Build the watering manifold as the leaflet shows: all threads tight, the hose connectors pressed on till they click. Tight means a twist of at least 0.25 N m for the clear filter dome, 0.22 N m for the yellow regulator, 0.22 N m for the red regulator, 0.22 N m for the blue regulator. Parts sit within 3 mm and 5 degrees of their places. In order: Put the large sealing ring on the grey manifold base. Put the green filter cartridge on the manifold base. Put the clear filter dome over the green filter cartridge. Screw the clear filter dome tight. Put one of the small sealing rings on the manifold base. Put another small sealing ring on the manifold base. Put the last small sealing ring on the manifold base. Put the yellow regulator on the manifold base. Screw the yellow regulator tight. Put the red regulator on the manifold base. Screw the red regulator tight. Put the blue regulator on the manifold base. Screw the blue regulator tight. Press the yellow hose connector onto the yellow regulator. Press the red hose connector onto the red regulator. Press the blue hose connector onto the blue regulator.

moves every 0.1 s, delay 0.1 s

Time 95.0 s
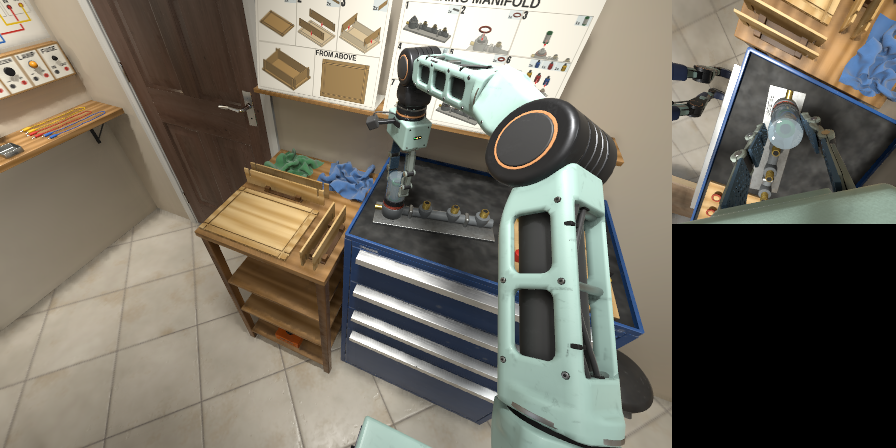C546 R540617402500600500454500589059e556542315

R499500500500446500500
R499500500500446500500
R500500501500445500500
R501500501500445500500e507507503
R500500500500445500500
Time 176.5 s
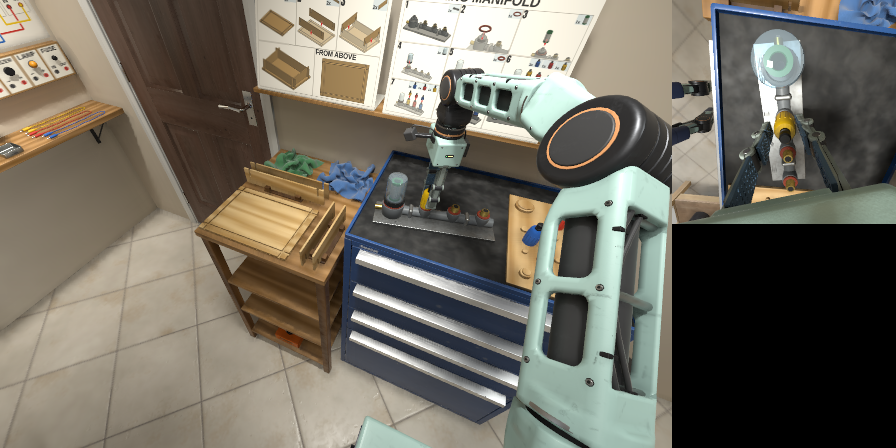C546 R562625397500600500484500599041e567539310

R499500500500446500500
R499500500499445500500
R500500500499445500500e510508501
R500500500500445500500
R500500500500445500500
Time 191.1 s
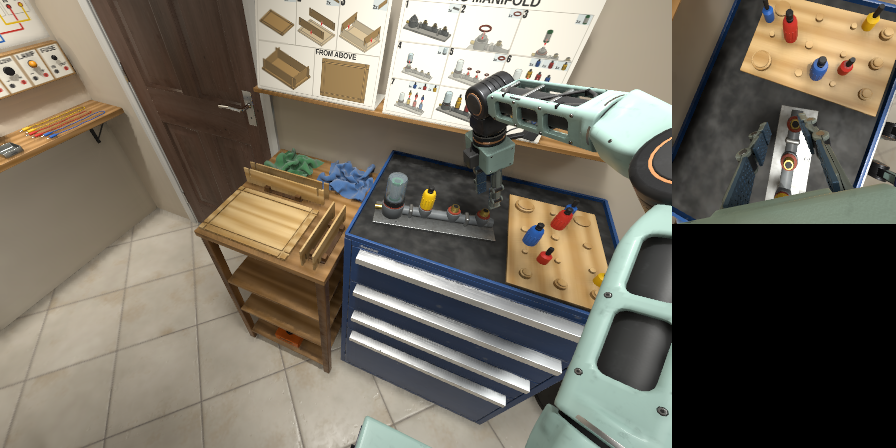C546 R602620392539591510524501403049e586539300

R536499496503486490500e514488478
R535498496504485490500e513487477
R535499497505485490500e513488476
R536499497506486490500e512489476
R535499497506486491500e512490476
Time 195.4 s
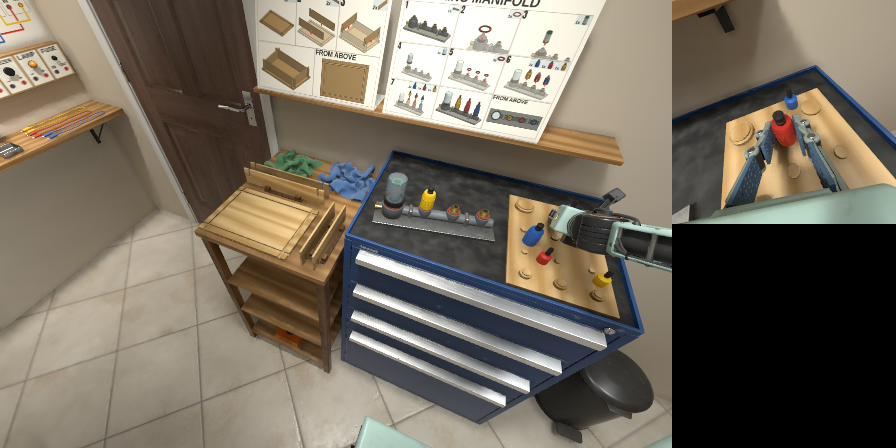C546 R654634386546555570584500445032e617549263

R480472501500497500500
R465477502500495500500
R454484503500495500500
R450490503500494500500
R449493504500493500500
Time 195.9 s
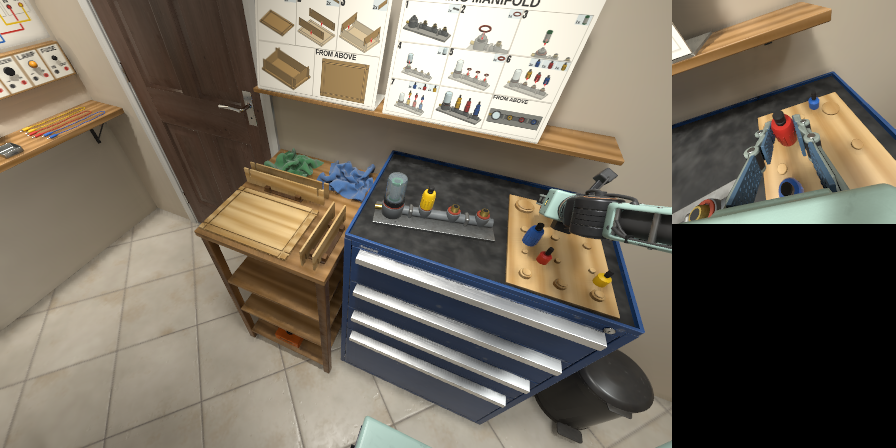C546 R634623388540555574588500452032e611538262

R450494504500494500500e493492503
R449495503500494500500e493493505
R449495503500493500500e492492506
R449494503500493501500e491492508
R448494503499494501500e490493510
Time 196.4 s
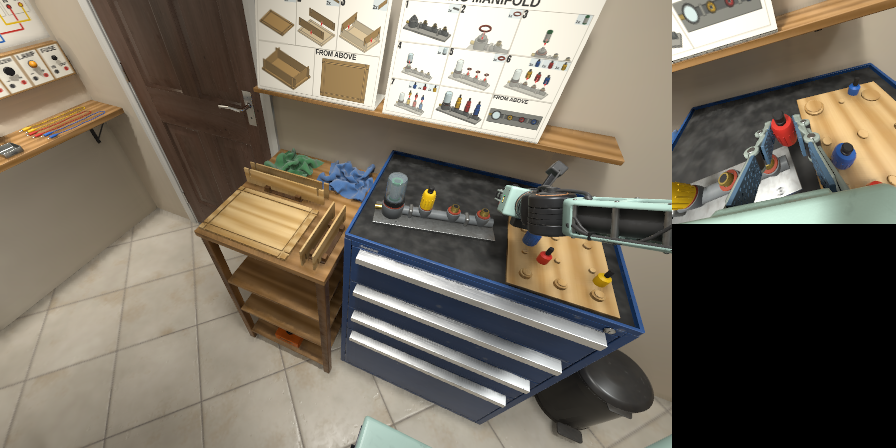C546 R606620390531554578593500463032e606534265

R451495503499494500500e490494511
R454496503500494500500
R462499503500495500500
R471502502500496500500
R480505501
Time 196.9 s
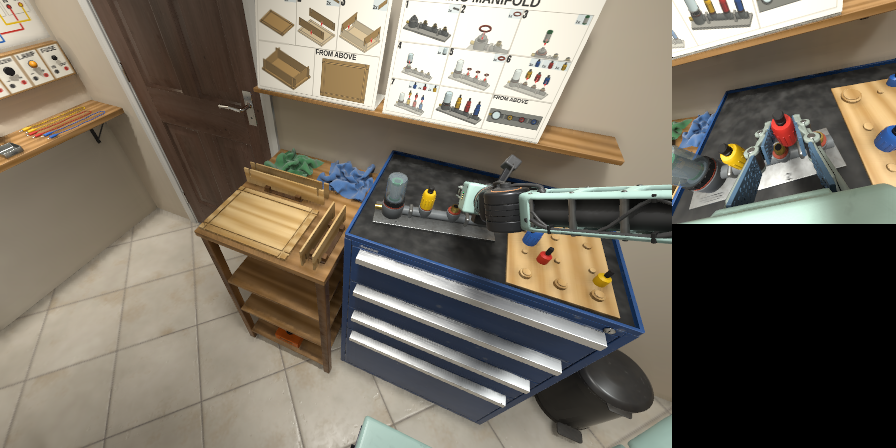C546 R583619392523555580596500472032e602531271

R490507501500498500500
R496507500
R499504500
hold
hold
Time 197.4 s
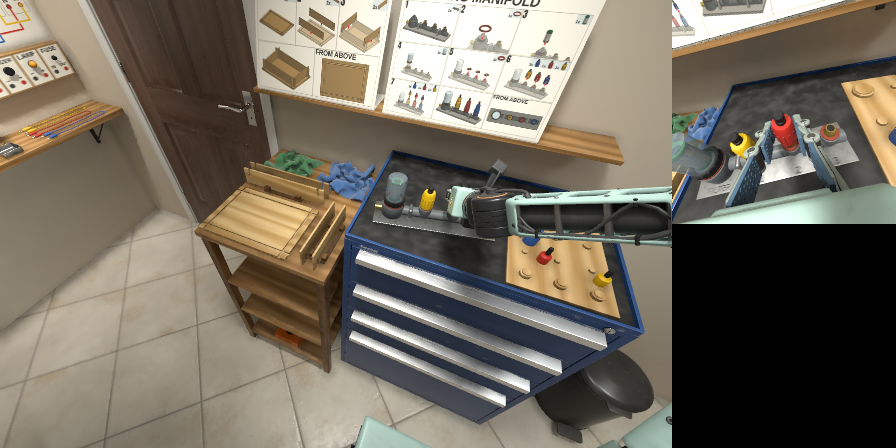C546 R580621392522555581597500474032e603533273

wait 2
R500501500
R500503500501501500500
R501505500
R501506500
R500506500
R499506500
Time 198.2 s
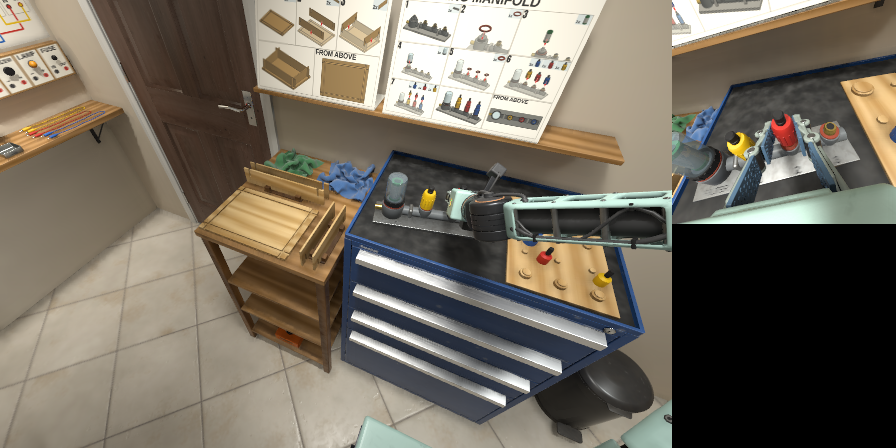C546 R581624392523554581596500473032e604536275

R500506500
R500505500
R500506501
R500500501
hold
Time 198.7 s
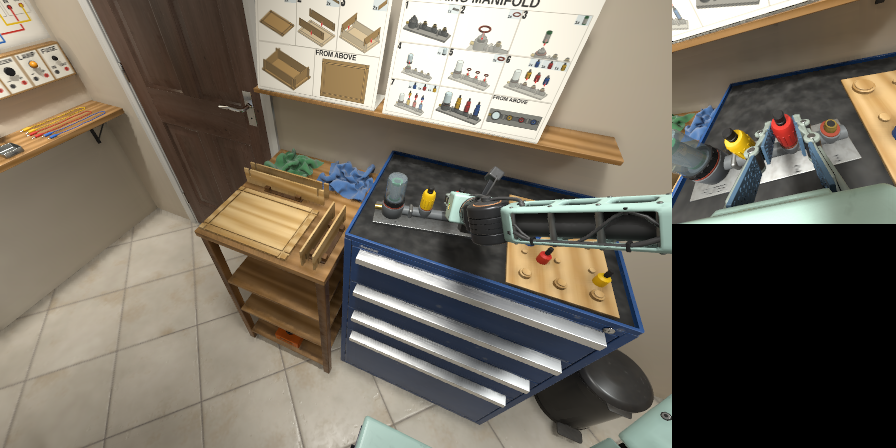C546 R581625392523554581596500473032e604537275

hold
hold
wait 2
R500501501500500500515
hold
hold
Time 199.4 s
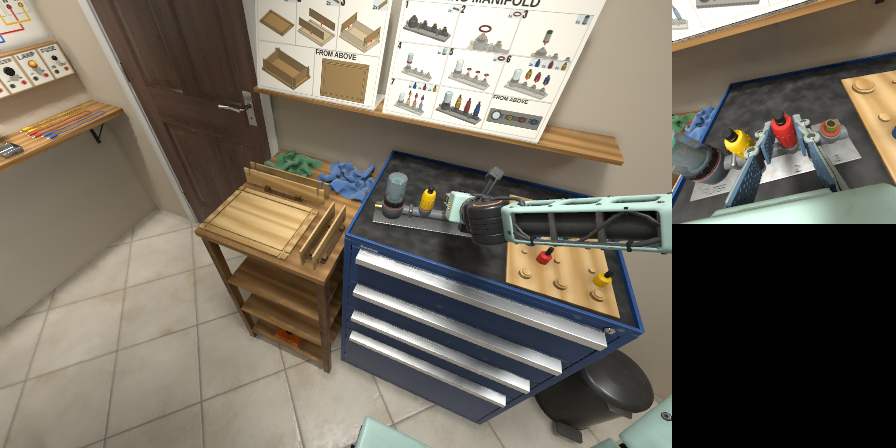C546 R581625392523554581596500473044e604537275

hold
R500499499499500501500
R500500500498501501500
R501500500496503501500
R500501501494506501500
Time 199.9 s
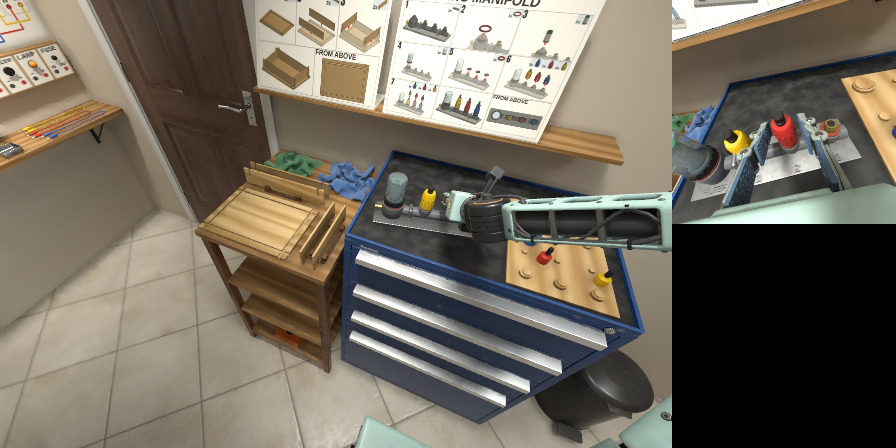C546 R581625392524557579596500471047e602535276

R500501501492509502500
R501501500490512503500
R501500500490513504500
R500500501490513505500e484496514
R500500501489514506500
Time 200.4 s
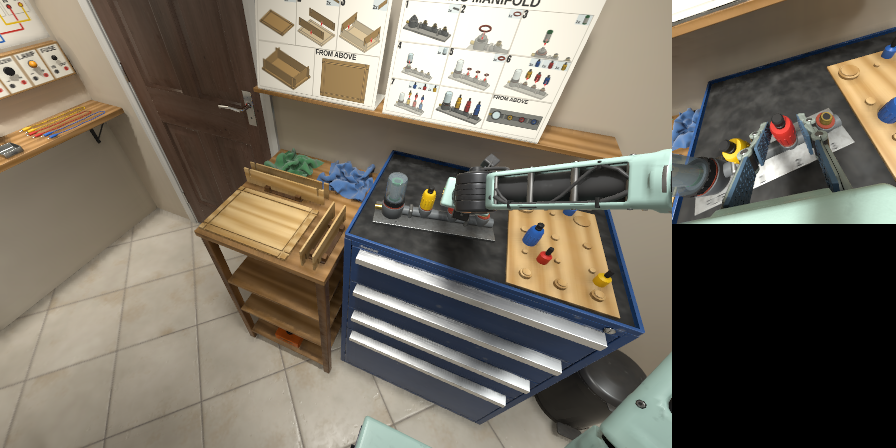C546 R581625392533569564589500454047e592529283

R500500500489513506500
R499500500489512507500
R500501500489512508500
R500501501489512508500
R500500501489510509500
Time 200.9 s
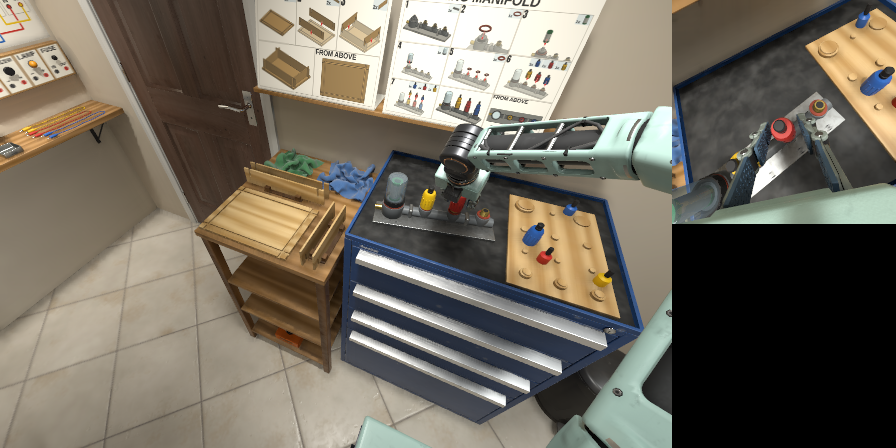C546 R581625393535585540575500434047e588533291

R500500501489508510500
R501499501489508511500e506520513
R500499501489507512500
R501499501489506512500
R501499501490504512500
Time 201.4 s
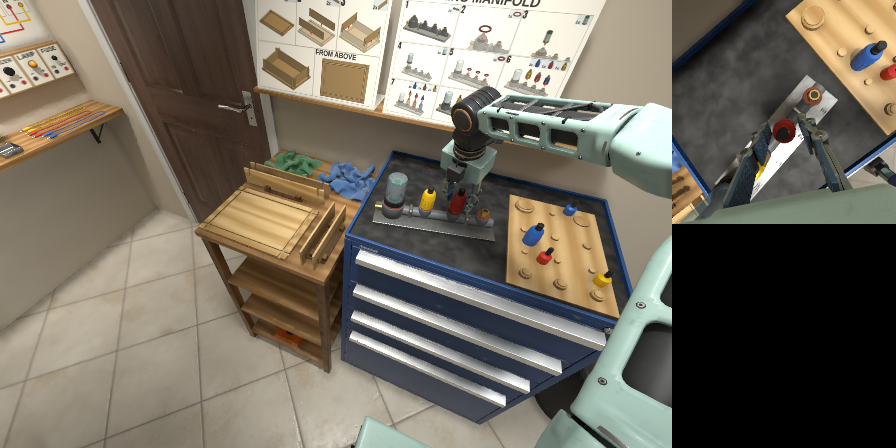C546 R581625393519597516564500423047e590543299

R501499501491503512500
R501499501492503511500
R500499500494502507500
R499500500496501504500
hold
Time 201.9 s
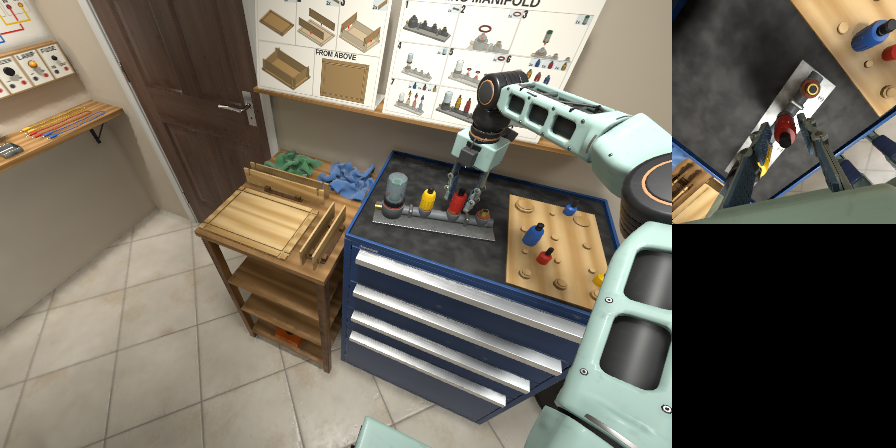C546 R581625393501600501560500420047e589552305

hold
R500499500500500500500
R500499500
hold
hold
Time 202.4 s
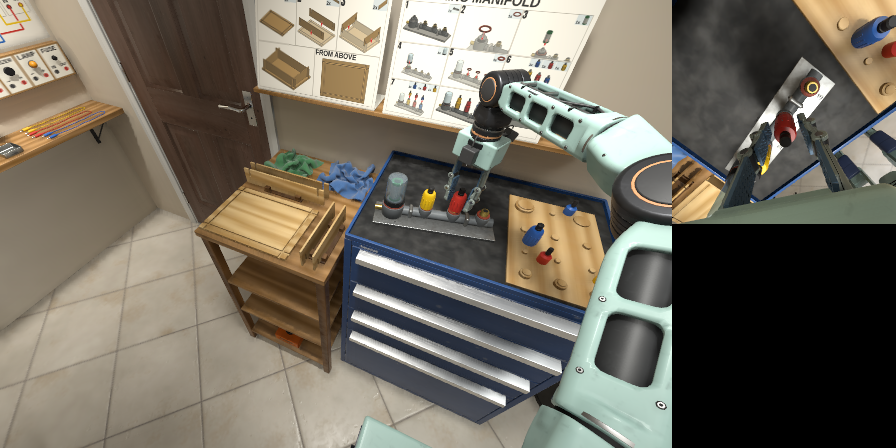C546 R581625393499600500560500420047e589552306

R500500499
R499500498501501499478
hold
R499500499500500500500
hold
hold
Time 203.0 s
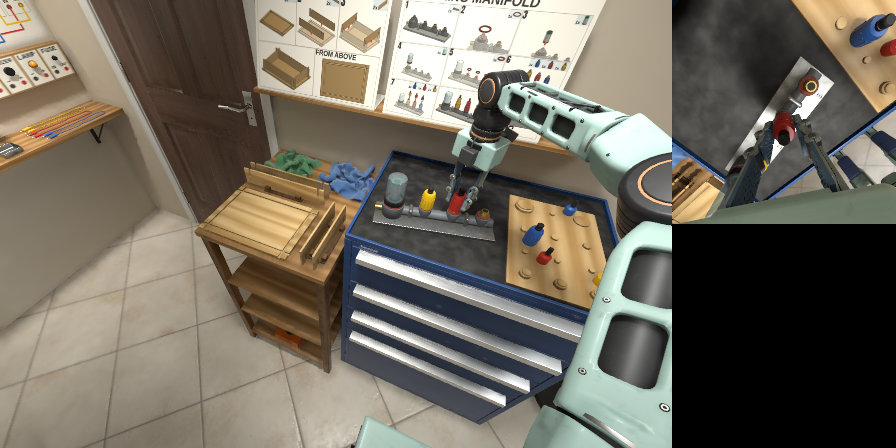C546 R581625393500600500560500420033e589551305

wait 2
R500501500500500500490
R500501500500503500500
R500501500500522500500
R500502500500543500500e497497500
R500502500500552500500
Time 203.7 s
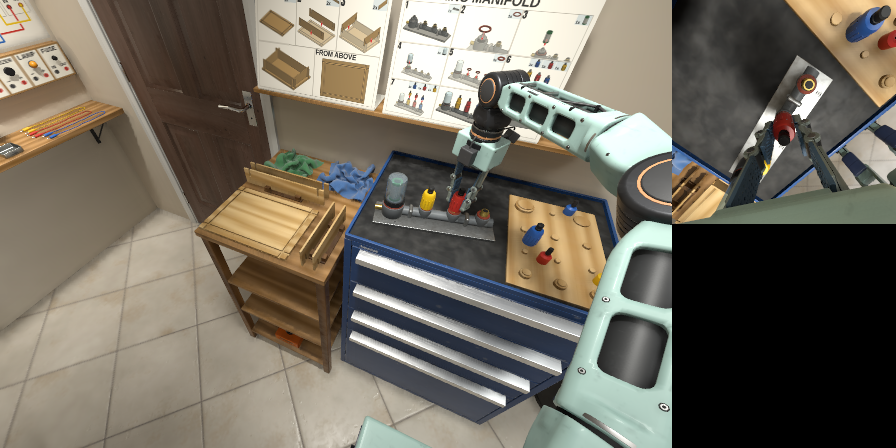C546 R581625393500600500539500408033e588550305

R500502500500553500500
R500502500500553500500
R500502500500554500500e495494500
R500502500500554500500
R500502500500554500500
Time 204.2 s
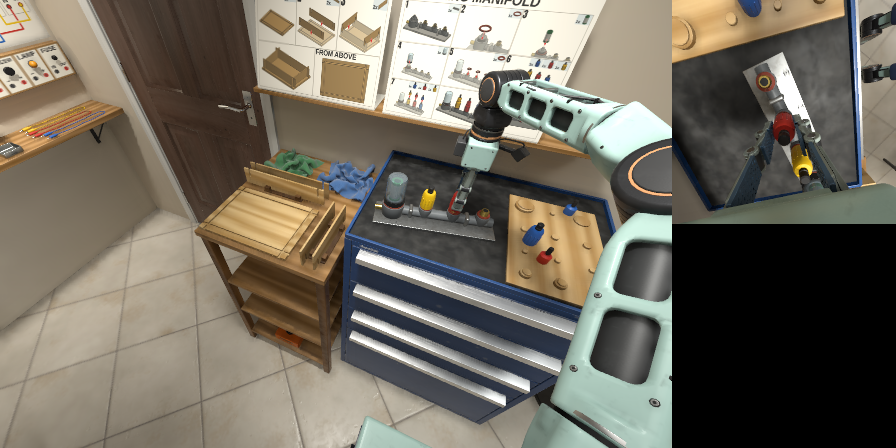C546 R581624393500600500443500418033e585546305

R500502500500553500500e494494501
R500502500500554500500
R500502500500553500500
R500502500499554500500e492495501
R500502500499553500500
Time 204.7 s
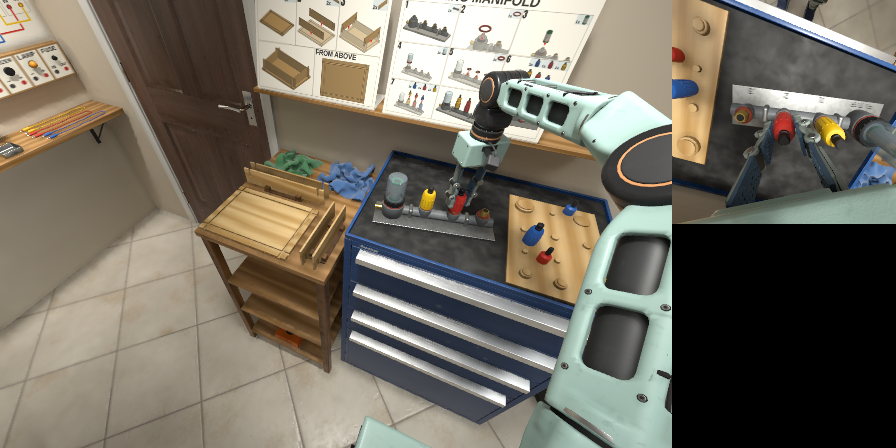C546 R581624393500600501400500504033e581542305

R500502500500554499500
R500502500500554499500e493495501
R501502500500554500500
R501502500499553500500
R501502500499554499500
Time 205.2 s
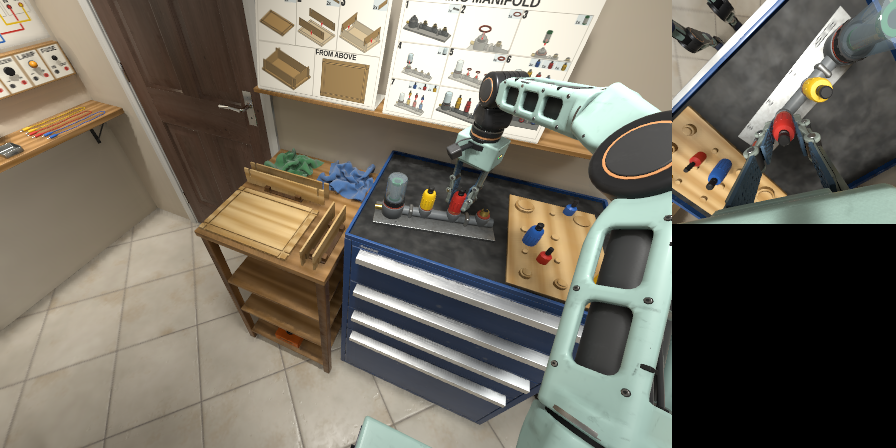C546 R580624393500600500460500592033e576540306

R501502499500554499500
R501502499500554499500
R501502499499554499500e492497502
R501502499499553499500
R501502499499553500500
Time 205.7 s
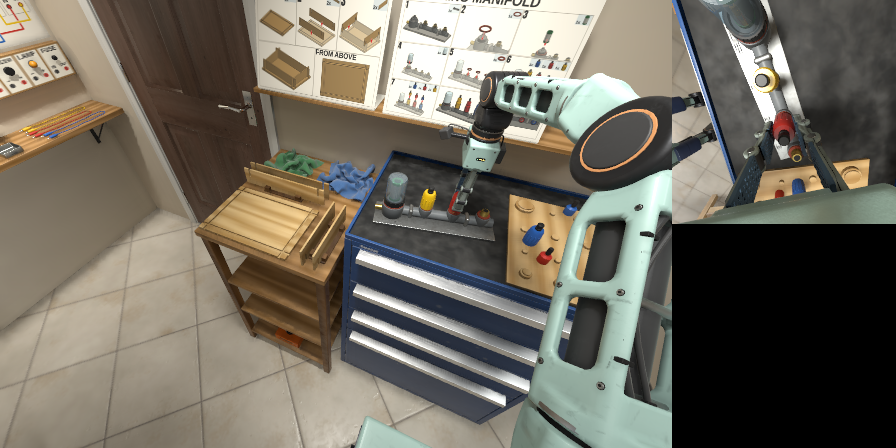C546 R580625393500600501549500587033e571537307

R501502499499553500500
R501502499499554499500
R501501499499550499500e492499502
R501501499499531500500
hold
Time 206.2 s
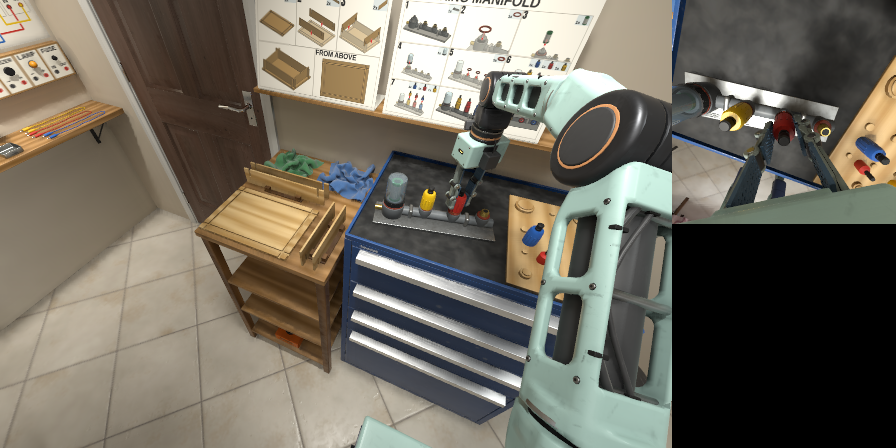C546 R580625393500600500599500512033e567536308

hold
R501501499500500500500
hold
hold
R501501499499500500515
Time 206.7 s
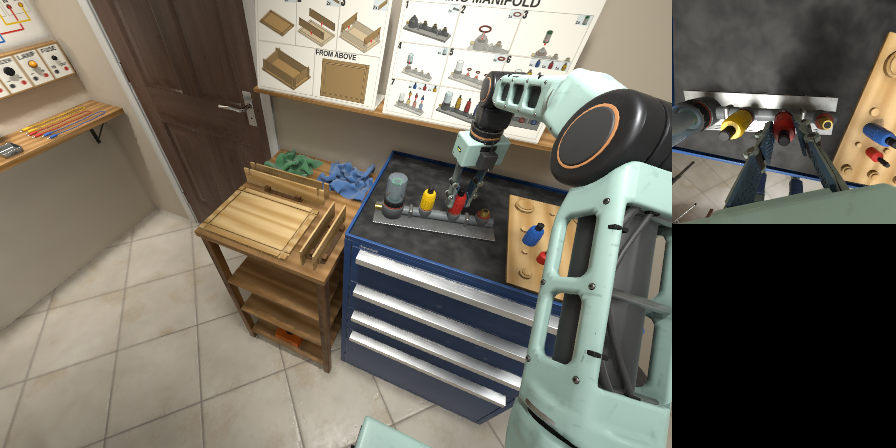C546 R580625393500600501600500508033e567535308

R501501499499500500509
hold
hold
R500500500500496500500
R500500500500476500500
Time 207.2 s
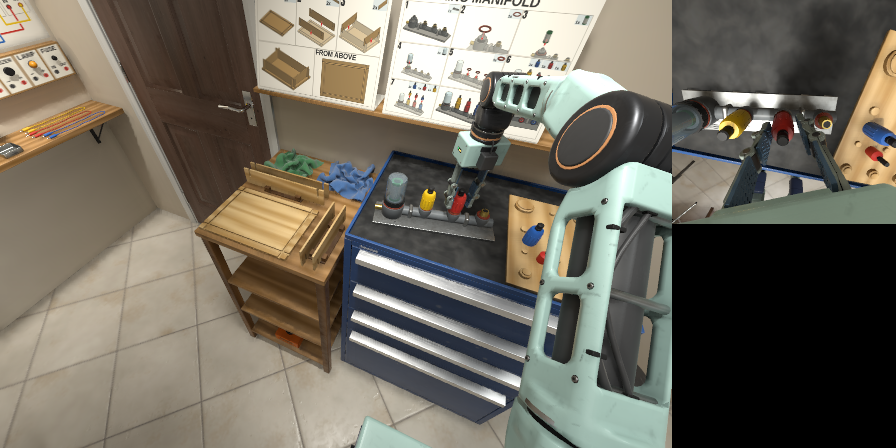C546 R581625393500600500600500508042e567536308

R500500500500456500500
R500500500500447500500
R500500500500445501500
R499500500500445501500e512504497
R500500500500445500500
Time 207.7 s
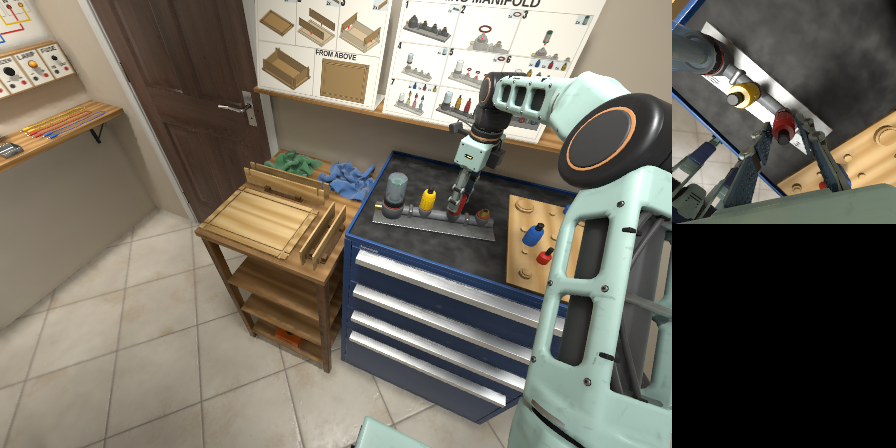C546 R581625393500600500559500581042e571537307

R500500500500444500500
R500500500500445501500
R500500500500446501500e512506498
R500500501500445500500
R500500500500444500500
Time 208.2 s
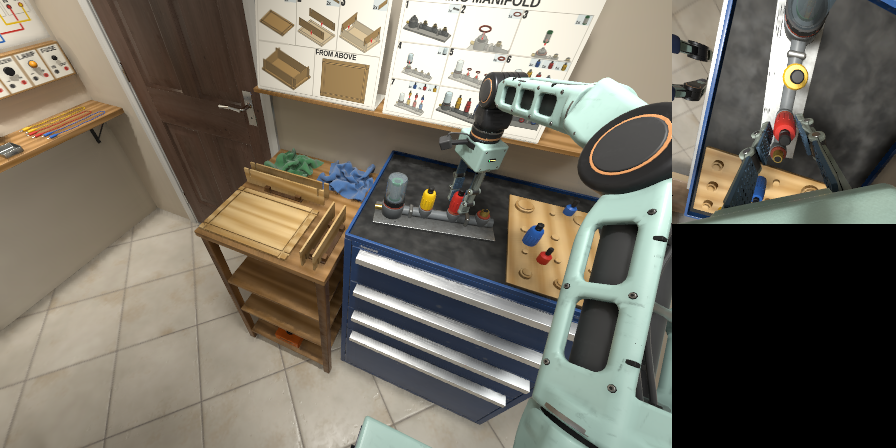C546 R581625393500600500450500587042e577540306

R499500500500444501500
R500500500500446501500e511508499
R500500501500446500500
R500500500500446500500
R499500500500445500500
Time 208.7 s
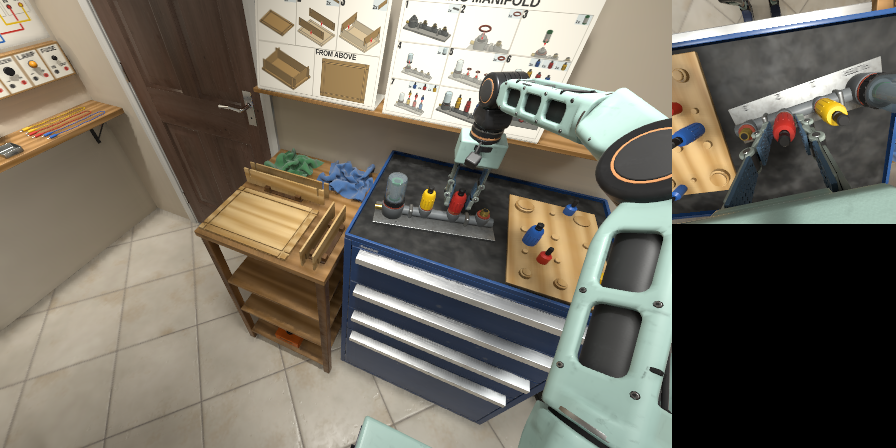C546 R580625393500600500400500500042e581543305

R500500500500445500500e509509500
R500500500500445500500
R500500500500445500500
R500500500500445500500
R500500500500445500500e508509501
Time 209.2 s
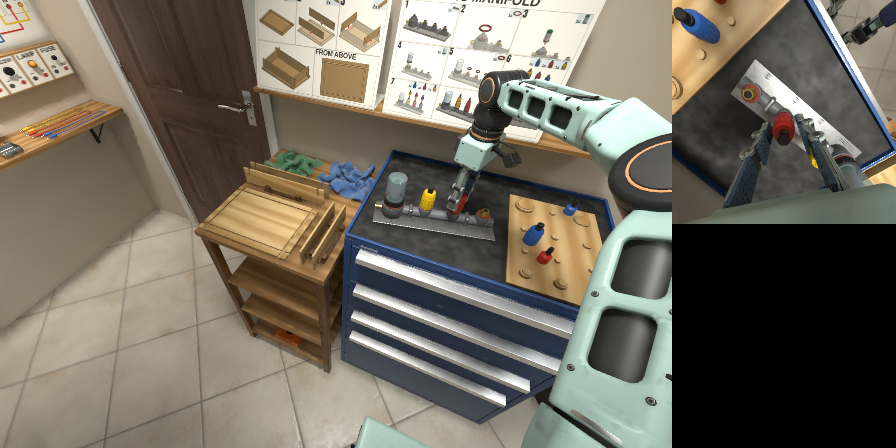C546 R580625393500600500442500419042e585547305

R500500500500445500500
R500500500500445500500
R500500500500445500500
R500501501500445500500e506509501
R500500501500446500500
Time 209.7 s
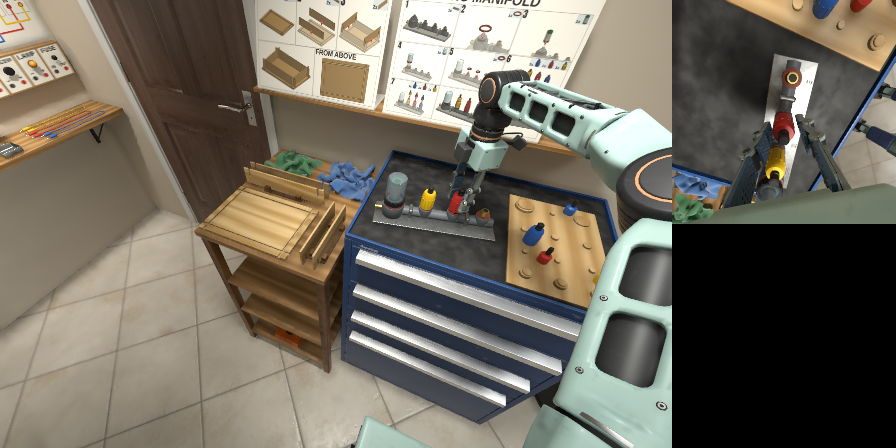C546 R581625393500600500550500414042e589551305

R500500500500446500500
R500500500500448500500e505508500
R500500500500469500500
R500500500500489500500
hold
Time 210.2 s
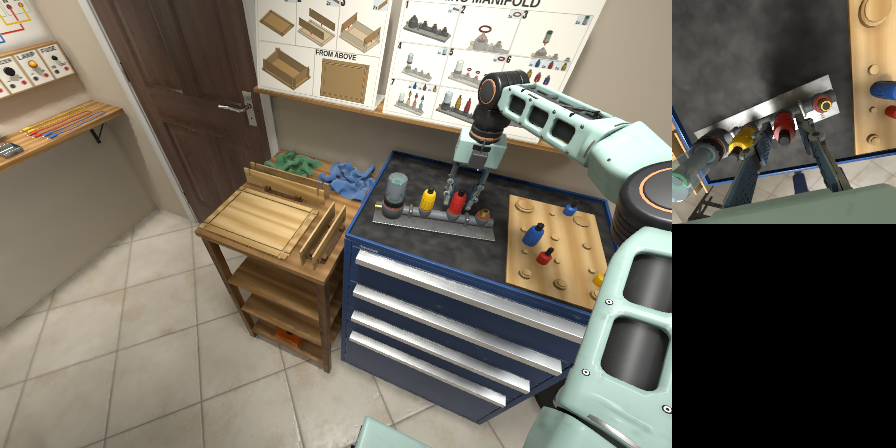C546 R580625393500600500594500466042e591554305

R500500500500500500485
hold
hold
hold
hold
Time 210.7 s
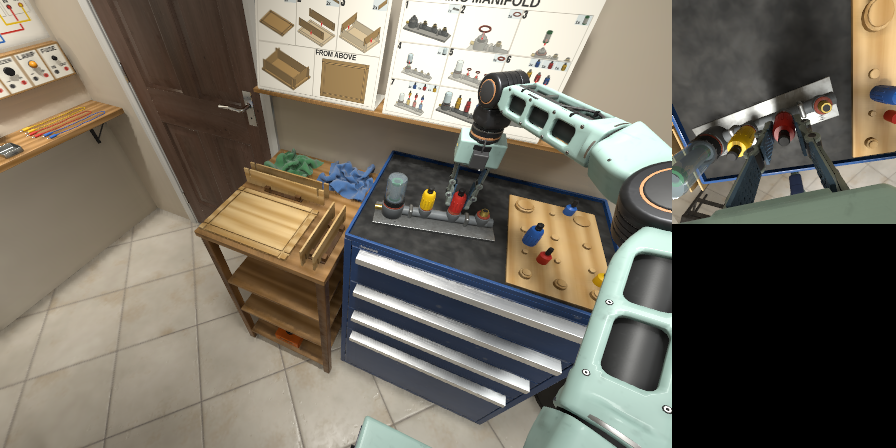C546 R581625393500600500594500467033e591554305

R500500500500501500492
R500500500500504500500
R500500500500523500500
R500500500500544500500
R500500500500553500500e496494500
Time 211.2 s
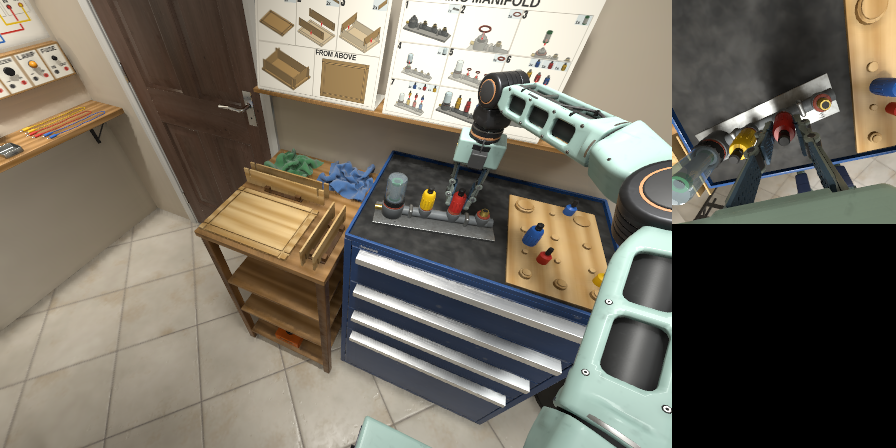C546 R581625393500600500577500436032e590552305

R500500500500555499500
R500500500500555499500
R500500500500556500500e495494500
R500500500500554500500
R500500500500555500500
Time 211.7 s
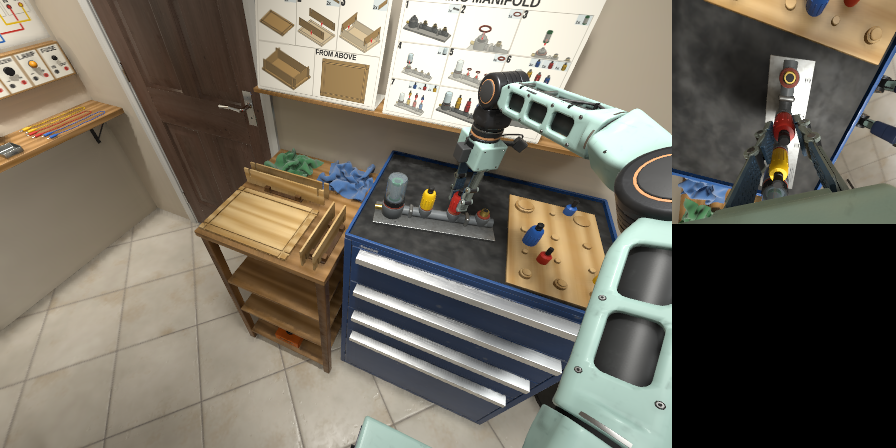C546 R581625393500600500494500400032e587549305

R500500500500555500500e494493500
R500500500500555500500
R500500500500556500500
R500500500500555499500e494494501
R500500500500555500500
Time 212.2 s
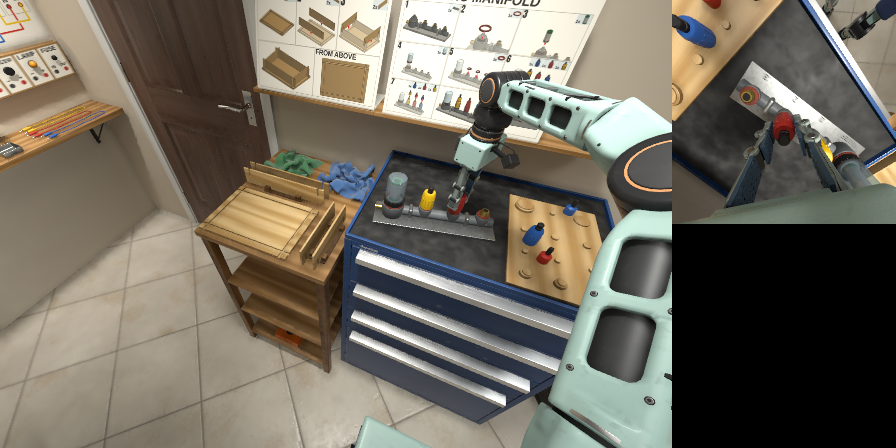C546 R581625393500600500410500455032e583545305

R500500500500555500500
R500500500500555499500
R500500500500554500500
R500500500500554500500e492495501
R500500500499556499500
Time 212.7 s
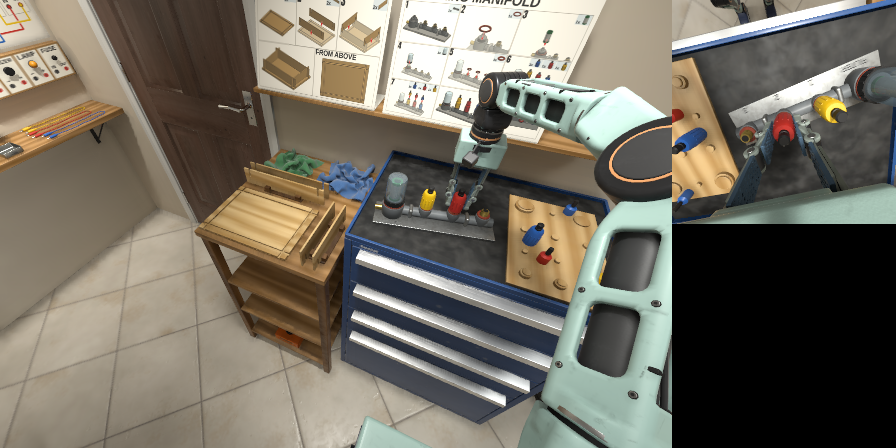C546 R580625393500600500416500554032e579541305

R501500500500555500500
R501500499500555499500
R501500499499556499500e492496502
R501500499500555499500
R501500499500555500500
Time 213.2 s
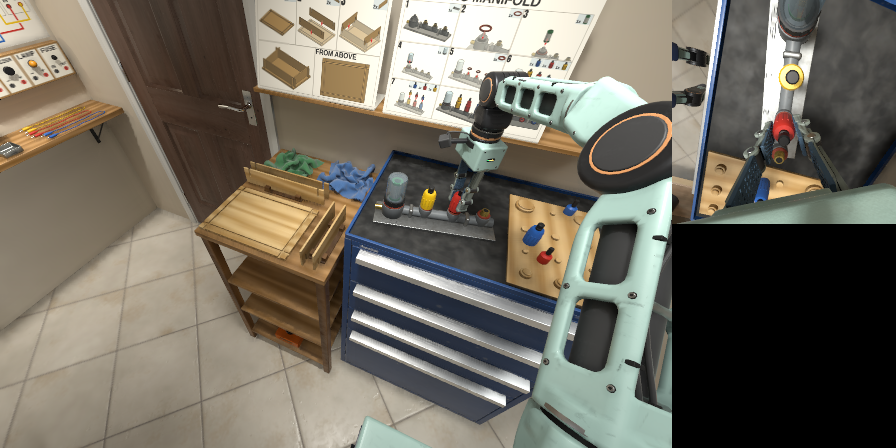C546 R580625393500600500506500600032e574538306

R501500499499555500500
R501500499499555499500
R501500499499554499500e491498502
R501500499499555499500
R501500499499551500500
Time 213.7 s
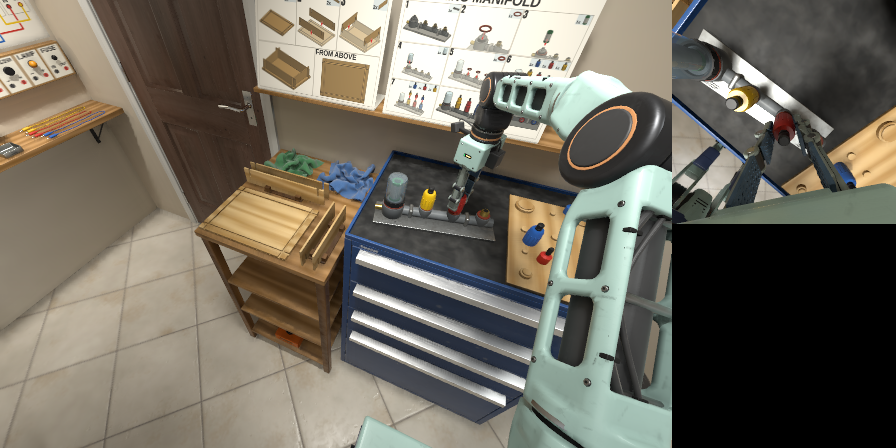C546 R580625393500600500589500545032e568536307

R501500499500532500500
R501500499500512499500
hold
hold
R501500499499499500514
